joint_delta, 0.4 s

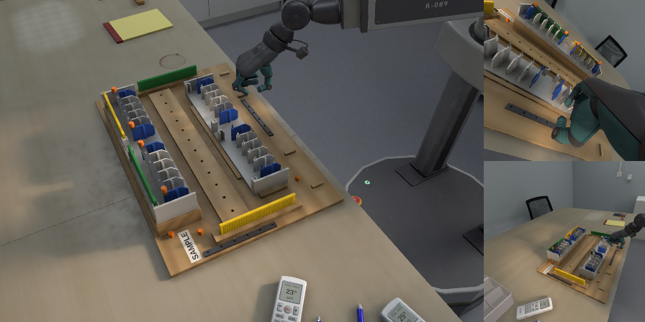R joints 31 80 22 17 -46 -29, 584 -263 86, 0 -1 -100, 99 -17 0, 8, tips 18 27 104, 18 65 105, 6 36 87, -9 32 78, -18 32 71. Torso joints 621. Base. Camera 1009 524 774, -31 -62 -73, -89 46 -1

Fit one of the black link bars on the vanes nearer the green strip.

R512455509590494347495t500503499i500497498m500500499r500499498l501500499 B500500500
